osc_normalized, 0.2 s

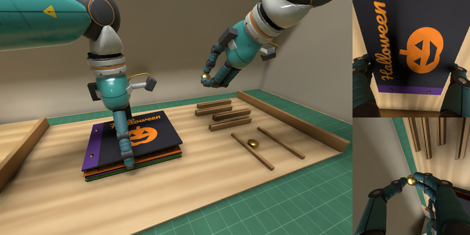R 533 -234 152, 72 14 -68, -69 22 -69, 14, tips 0 -17 145, 12 13 145, -12 16 146. L 487 -5 38, 2 -3 -100, -100 -2 -1, 126, tips 0 85 139, 12 -84 140, -12 -84 140. Base. Head -19 30. Camera 193 -29 246, 82 -28 -50, -32 -95 0

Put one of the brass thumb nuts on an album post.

[0.000, 0.000, 0.000, 0.000, 0.000, 0.000, 1.00, 0.000, 0.000, 0.000, 0.000, 0.000, 0.000, 0.000, 0.000, 0.000, 0.001, 0.001, -0.004, 0.000, 0.000, 0.000, -1.00, 0.000, 0.000, 0.000, 0.000, 0.000, 0.000, 0.000, 0.000, 0.000, 0.000, 0.000, 0.000, 0.000, 0.000]
